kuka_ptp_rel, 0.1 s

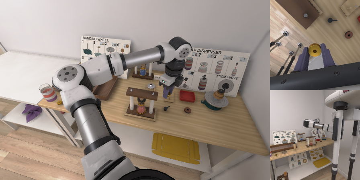R joints -52 100 80 111 76 95 -118, 690 -36 235, -1 -1 -100, 85 -53 0, 29. Torso joints 665. Base. Head 13 44. Camera 250 19 660, 70 17 -69, 23 -97 0

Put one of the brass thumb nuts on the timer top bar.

PTP_REL {A1 -0.06, A2 0.28, A3 0.51, A4 -1.16, A5 0.06, A6 -0.38, A7 -6.93}
GRIP(0.2)
